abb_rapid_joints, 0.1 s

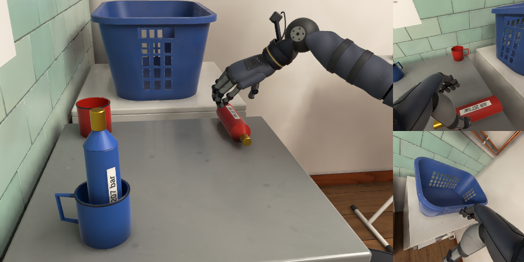R joints 109 13 -96 95 -109 82 -96, 554 39 382, 0 0 -100, 100 0 0, 96, tips 15 -12 123, 21 106 124, 4 106 125, -13 107 122, -28 104 102. L joints -21 13 13 131 4 -67 58, 419 331 114, 37 -29 -88, -64 -77 -2, 74, tips 15 -2 124, 21 -91 125, 4 -92 125, -13 -92 121, -28 -93 108. Torso joints 837. Camera -52 1119 413, 55 -73 -40, -80 -60 1
T_ROB_R: MoveAbsJ [108.5,12.7,-96.2,94.8,-109.1,81.6,-95.6], vmax, fine, tool0;
T_ROB_R: g_MoveTo 96.0;
T_ROB_R: Set_thumb [14.9,-12.0,123.1];
T_ROB_R: Set_index [21.1,105.6,124.2];
T_ROB_R: Set_middle [3.9,106.3,125.3];
T_ROB_R: Set_ring [-12.6,106.7,121.6];
T_ROB_R: Set_little [-28.2,104.3,102.2];
T_ROB_L: MoveAbsJ [-20.8,12.5,13.1,130.6,3.9,-67.1,58.1], vmax, fine, tool0;
T_ROB_L: g_MoveTo 74.0;
T_ROB_L: Set_thumb [14.7,-2.5,124.2];
T_ROB_L: Set_index [21.1,-91.3,125.4];
T_ROB_L: Set_middle [4.0,-91.6,125.1];
T_ROB_L: Set_ring [-12.7,-92.2,121.5];
T_ROB_L: Set_little [-27.8,-93.3,107.6];
Set_torso [837.5];

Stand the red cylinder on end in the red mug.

T_ROB_R: MoveAbsJ [108.5,12.7,-96.2,94.8,-109.1,81.7,-95.5], vmax, fine, tool0;
T_ROB_L: MoveAbsJ [-18.4,13.6,8.1,127.4,0.7,-70.4,56.9], vmax, fine, tool0;
T_ROB_L: g_MoveTo 73.5;
T_ROB_L: Set_thumb [14.6,-2.6,124.1];
T_ROB_L: Set_index [21.1,-91.1,125.5];
T_ROB_L: Set_middle [3.9,-91.4,125.1];
T_ROB_L: Set_ring [-12.8,-92.1,121.5];
T_ROB_L: Set_little [-27.9,-93.6,108.2];
